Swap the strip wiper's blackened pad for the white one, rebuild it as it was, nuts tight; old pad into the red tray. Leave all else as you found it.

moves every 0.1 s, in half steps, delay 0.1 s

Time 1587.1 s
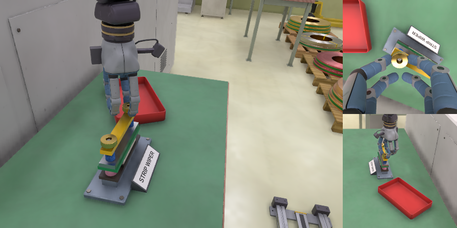C533 R479576374500600500548500412025t519479647i518521647m482512644r482488644e536457322

R502500496i501495499
Rt499508497i501491497m500498499r500503499
Rt499512496i501486496m500492497r500509497
Rt500511496i501488496r500508497
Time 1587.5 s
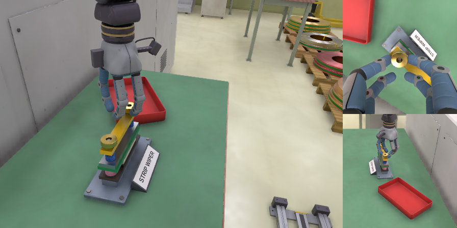C533 R480576373500600500558500419025t519479647i518520647m482515645r482486645e536457322

R500500500500506500500t500503499i500496499m500499500r500500501
R500500502500514500500t500499500i500501500m500506502r500493502
R498500504500528500500t500499500i500502500m500508502
R497500506500546500500t500499500i500502500r500494501
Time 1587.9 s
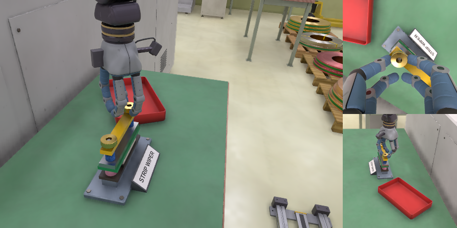C533 R479576373500600500553500415027t518478647i518521647m482513644r482487644e536457322

R497500510500574500500t500499500i500502500m500504501
R498500514500600500500t500497500i500503500m500504501r500495500
R500500518498612500500t500494500i500506500m500508501r500491501
R502500518498616500500m500509501r500491501
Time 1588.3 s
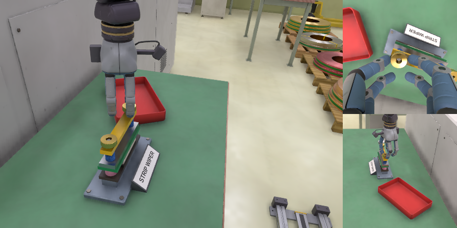C533 R479576376500600500500500400032t518476647i518523647m482518645r482482645e535458324

R506500517498616500500t500497499m500508501r500492501
R510500515500616500500
R512500513500616500500
R513500509500616500500
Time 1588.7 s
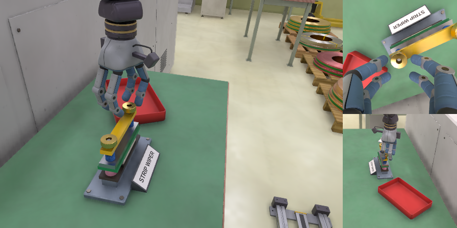C533 R480576379500600500427500432040t518471646i518528647m482527646r482473646e536458325

R517500506498616498500
R519500504498616500500
R518502500498616500500
R518500496500616500500
